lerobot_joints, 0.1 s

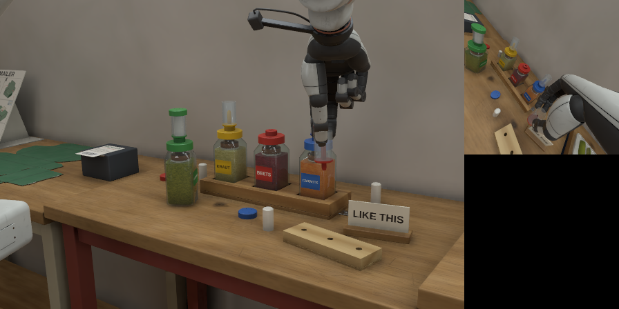R joints 73 35 74 20 77 -113, 385 -588 198, 4 -1 -100, 100 3 3, 26, tips 21 43 176, 34 89 178, 9 91 177, -14 60 80, -31 60 72. Torso joints 517. Base. Camera -568 -696 393, 93 27 -24, 27 -96 -3
{"j1.pos": 73.2, "j2.pos": 35.2, "j3.pos": 74.0, "j4.pos": 20.1, "j5.pos": 77.0, "j6.pos": -113.1, "grip.pos": 19, "thumb_x.pos": 20.9, "thumb_y.pos": 42.6, "thumb_z.pos": 176.3, "index_x.pos": 33.5, "index_y.pos": 88.9, "index_z.pos": 178.0, "middle_x.pos": 8.9, "middle_y.pos": 90.6, "middle_z.pos": 177.5, "ring_x.pos": -14.1, "ring_y.pos": 60.4, "ring_z.pos": 79.7, "little_x.pos": -31.3, "little_y.pos": 59.6, "little_z.pos": 72.2, "t1.pos": 517.5, "forward.pos": 0.0, "left.pos": 0.0, "turn_left.pos": 0.0}

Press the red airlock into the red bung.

{"j1.pos": 68.9, "j2.pos": 32.8, "j3.pos": 74.9, "j4.pos": 19.6, "j5.pos": 77.0, "j6.pos": -109.9, "grip.pos": 8, "thumb_x.pos": 23.0, "thumb_y.pos": 55.0, "thumb_z.pos": 173.4, "index_x.pos": 32.5, "index_y.pos": 82.2, "index_z.pos": 176.3, "middle_x.pos": 9.2, "middle_y.pos": 85.9, "middle_z.pos": 175.9, "ring_x.pos": -14.3, "ring_y.pos": 60.6, "ring_z.pos": 79.4, "little_x.pos": -30.8, "little_y.pos": 59.6, "little_z.pos": 72.2, "t1.pos": 517.5, "forward.pos": -0.1, "left.pos": 0.0, "turn_left.pos": 0.0}
